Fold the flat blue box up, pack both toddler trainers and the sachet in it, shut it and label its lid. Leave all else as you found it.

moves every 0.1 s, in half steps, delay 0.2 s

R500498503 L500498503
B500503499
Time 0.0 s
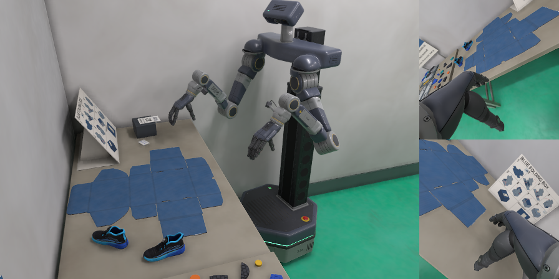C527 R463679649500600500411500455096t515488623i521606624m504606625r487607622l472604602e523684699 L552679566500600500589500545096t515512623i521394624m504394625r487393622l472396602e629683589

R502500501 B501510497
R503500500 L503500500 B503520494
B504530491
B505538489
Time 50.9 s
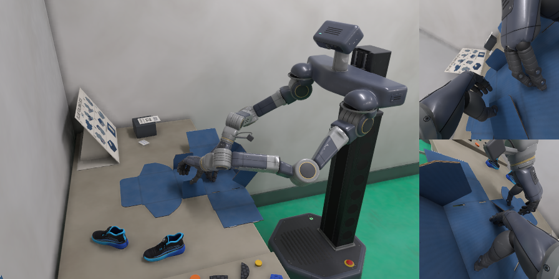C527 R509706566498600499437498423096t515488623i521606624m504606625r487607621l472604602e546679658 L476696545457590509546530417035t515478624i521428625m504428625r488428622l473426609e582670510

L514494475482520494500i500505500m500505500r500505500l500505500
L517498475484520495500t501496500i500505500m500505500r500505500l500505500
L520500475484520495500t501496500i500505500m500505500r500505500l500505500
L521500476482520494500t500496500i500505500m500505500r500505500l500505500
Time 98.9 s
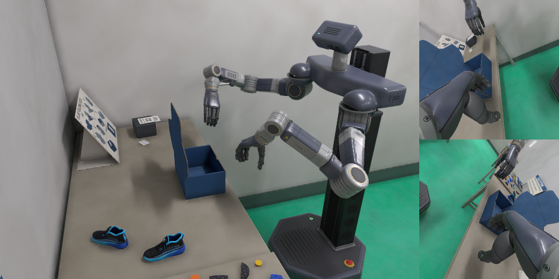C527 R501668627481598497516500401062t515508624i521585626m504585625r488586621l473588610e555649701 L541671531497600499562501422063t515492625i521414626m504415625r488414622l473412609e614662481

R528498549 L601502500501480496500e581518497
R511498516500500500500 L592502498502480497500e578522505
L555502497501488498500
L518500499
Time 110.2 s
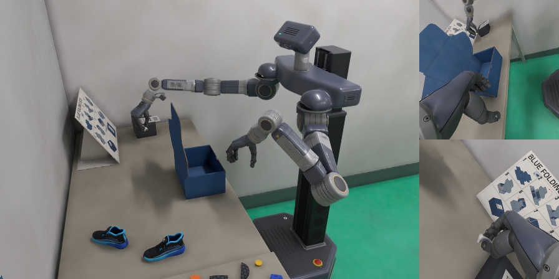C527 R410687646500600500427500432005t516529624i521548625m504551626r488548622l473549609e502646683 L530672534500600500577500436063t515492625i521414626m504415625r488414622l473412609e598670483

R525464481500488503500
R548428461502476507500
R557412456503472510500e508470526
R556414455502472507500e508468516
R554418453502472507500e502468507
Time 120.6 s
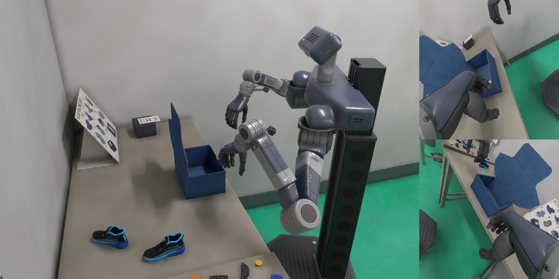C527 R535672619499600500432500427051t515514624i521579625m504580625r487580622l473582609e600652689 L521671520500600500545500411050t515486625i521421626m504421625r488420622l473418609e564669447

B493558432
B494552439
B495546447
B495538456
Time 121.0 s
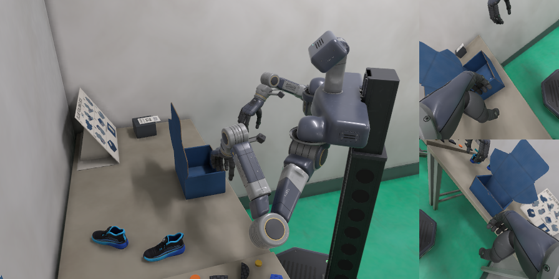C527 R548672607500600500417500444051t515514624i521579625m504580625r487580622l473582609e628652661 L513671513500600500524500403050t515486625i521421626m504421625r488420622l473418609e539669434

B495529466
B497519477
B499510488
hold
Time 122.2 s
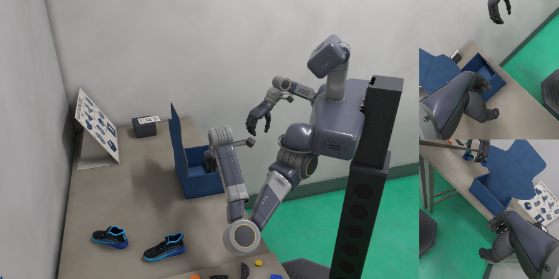C527 R555672599500600500411500455051t515514624i521579625m504580625r487580622l473582609e643652637 L507671511500600500511500401050t515486625i521421626m504421625r488420622l473418609e519669427

L488422506495476516500
L484406505494470521500
L480406500494470521500e464386505
L466414481495474519500e489404491
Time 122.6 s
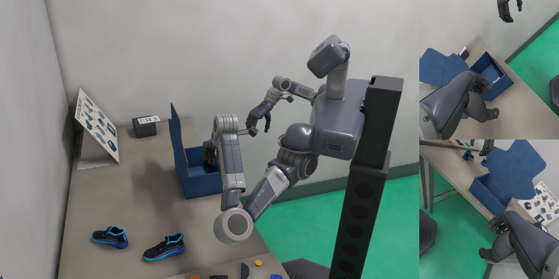C527 R555672599500600500411500455051t515514624i521579625m504580625r487580622l473582609e643652637 L505662511493600498520499402048t515485625i521422626m504422625r488421622l473419609e514660428

L454428459495480516500e520422468
L444454436497490510500e540470455
L439478422e541516461
L437498415e537542468
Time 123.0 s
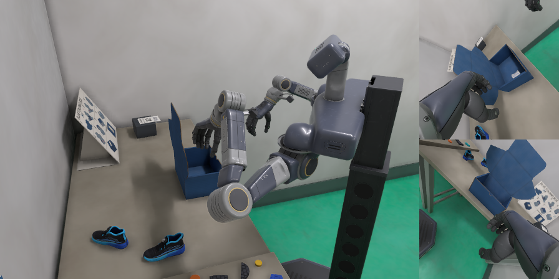C527 R555672599500600500411500455051t515514624i521579625m504580625r487580622l473582609e643652637 L496642506479597490540499408048t515485625i521422626m504422625r488421622l473419609e511638425

L438510414499504502500e535548474
L444526416499506502500e537552478
L449542419499504502500e535556484
L455558427499504502500e537560488
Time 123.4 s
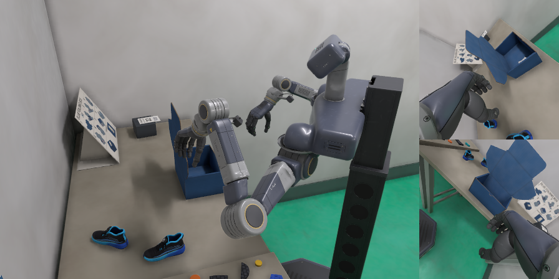C527 R555672599500600500411500455051t515514624i521579625m504580625r487580622l473582609e643652637 L481642487478597491538500408048t515485625i521422626m504422625r488421622l473419609e520645418

L462572435499504502500e542562492
L468578440499504502500
L471582442500504500500
L472582445500504500500
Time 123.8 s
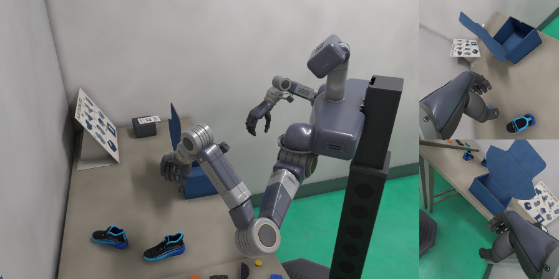C527 R555672599500600500411500455051t515514624i521579625m504580625r487580622l473582609e643652637 L471657472477597492536500407048t515485625i521422626m504422625r488421622l473419609e529658415

L470582444499504502500
L471582442499504502500
L475578448500504500500
L485546468
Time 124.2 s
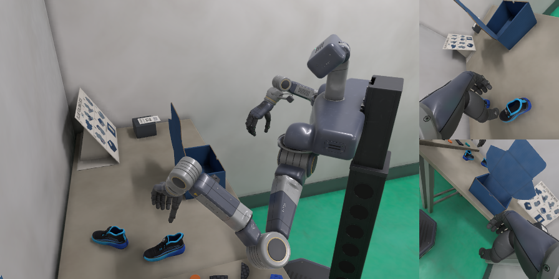C527 R555672599500600500411500455051t515514624i521579625m504580625r487580622l473582609e643652637 L464675459477597492533500405048t515485625i521422626m504422625r488421622l473419609e536671416

L497514490
L502498501
hold
hold
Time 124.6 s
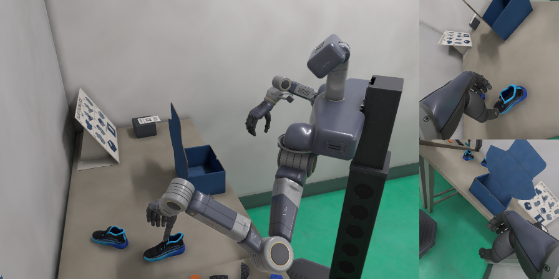C527 R555672599500600500411500455051t515514624i521579625m504580625r487580622l473582609e643652637 L461684453477597493531500405048t515485625i521422626m504422625r488421622l473419609e539676418

hold
hold
L500498500
hold
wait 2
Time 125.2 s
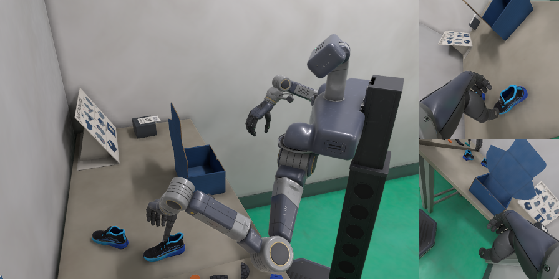C527 R555672599500600500411500455051t515514624i521579625m504580625r487580622l473582609e643652637 L461684453477597493531500405048t515485625i521422626m504422625r488421622l473419609e539676418

L504516501t500508500i500491500m500491500r500492500l500492500
L503536502t500510500i500490500m500490500r500490500l499490500
L503544502m500491500
L503544500499498502500
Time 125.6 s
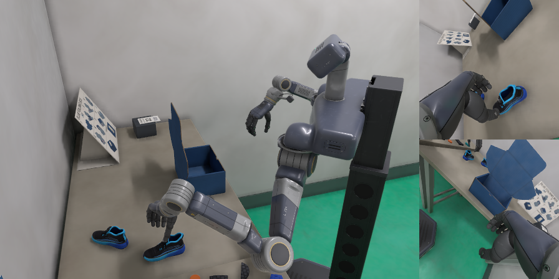C527 R555672599500600500411500455051t515514624i521579625m504580625r487580622l473582609e643652637 L461687454477597492531500405056t515488625i521418626m504418625r488417622l473414609e540677419

L503544500
L503544500500500500500i500499500
L503544500
L502540501
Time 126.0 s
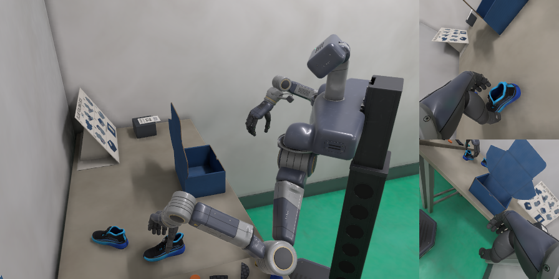C527 R555672599500600500411500455051t515514624i521579625m504580625r487580622l473582609e643652637 L461697454477597492532500405068t515495625i521412626m504412625r488411622l472409609e543683422

L502524501
hold
hold
L502498497
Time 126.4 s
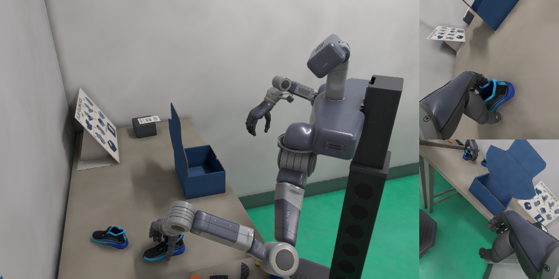C527 R555672599500600500410500455051t515514624i521579625m504580625r487580622l473582609e643652637 L461704454477597492532500405069t515495625i521411626m504412625r488411622l472409609e546687424

Lt500497500i500503500m500504500r500503500l500504501
Lt500496500i500504500m500505500r500504500l500505501
Lt500496500m500505500r500504500l500505500
Lt500496500i500504500m500505500r500504500l500504500
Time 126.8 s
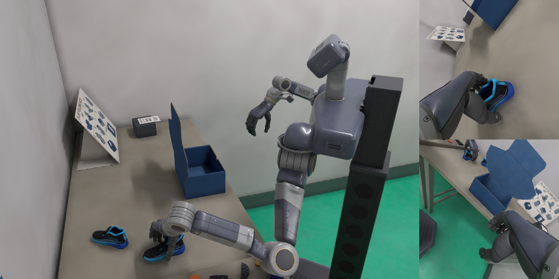C527 R555672599500600500410500455051t515514624i521579625m504580625r487580622l473582609e643652637 L461704454477597492532500405066t515494625i521413626m504413625r488413622l472411609e546687424

Lt500496500i500504500m500505500r500505500l500504500
Lt500496500i500504500m500505500r500505500l500504500
Lt500496500i500505500m500505500r500505500l500504500
Lt500496500i500505500m500505500r500505500l500504500
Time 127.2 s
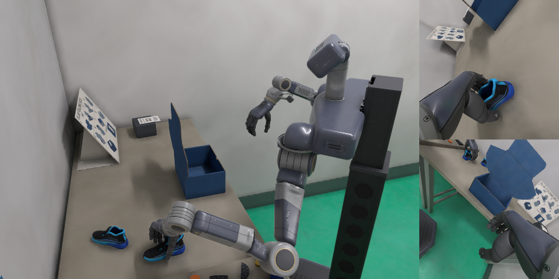C527 R555672599500600500411500455051t515514624i521579625m504580625r487580622l473582609e643652637 L461704454477597492532500405055t515489625i521418626m504420625r488418622l472417610e546687424

Lt500496500i500505500m500505500r500505500l500504500
Lt500496500i500506500m500505500r500505500l500504500
Lt500496500i500506500m500505500r500506500l500504500
Lt500495500i500506500m500505500r500506500l500504500
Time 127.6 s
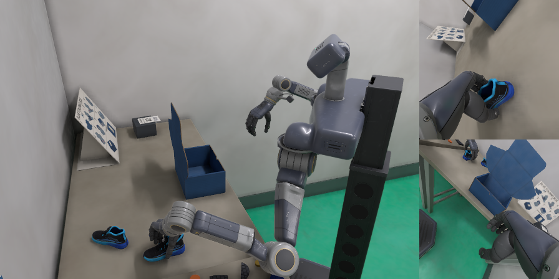C527 R555672599500600500411500455051t515514624i521579625m504580625r487580622l473582609e643652637 L461704454477597492532500405045t515485625i521424626m504426625r488424622l472422609e546687424

Lt500495500i500506500m500505500r500506500l500504500
Lt500495500i500506500m500505500r500506500l500504500
Lt500495500i500506500m500505500r500506500l500505500
Lt500499500i500506500m500501500r500506500l500505500
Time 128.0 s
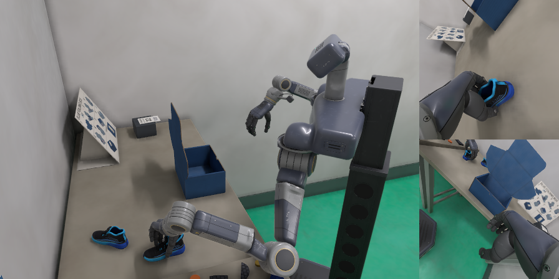C527 R555672599500600500411500455051t515514624i521579625m504580625r487580622l473582609e643652637 L461704454477597492532500405033t515479625i521431626m504432625r488431622l473427609e546687424

Lt500497499i500502499r500501499l500507500
Lt500490498i500504498m500502499r500502499l500507500
Lt501483496i500506497m500504498r500503499
Lt501480495i499509497m500505498r500502499
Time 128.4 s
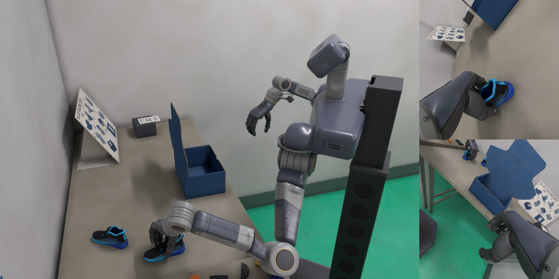C527 R555672599500600500411500455051t515514624i521579625m504580625r487580622l473582609e643652637 L461704454477597492532500405030t516479625i521435626m504433625r488435622l473434609e546687424

L501498498t500482496r500502499
L501488498r500503499
L503472500i500510498r500502499
L502454501t500485496e486476482
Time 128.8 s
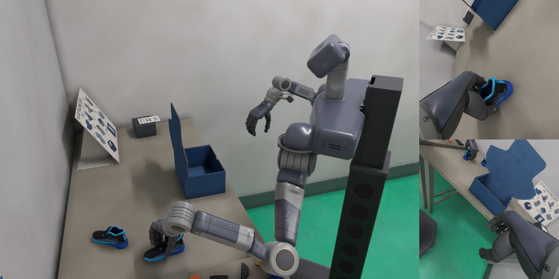C527 R555672599500600500411500455051t515514624i521579625m504580625r487580622l473582609e643652637 L461704454477597492532500405025t516475624i520435625m504435625r488435621l473438609e546687424

L500440500e482466478
L503428500e478462480
L503428500e476462482
L503454500
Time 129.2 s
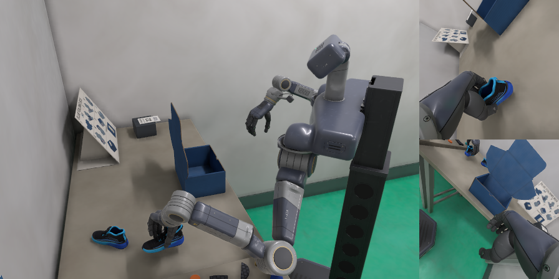C527 R555672599500600500411500455051t515514624i521579625m504580625r487580622l473582609e643652637 L461693454477597492532500405024t516474624i521435625m504435625r488436621l473438609e543682421

hold
hold
hold
hold
hold
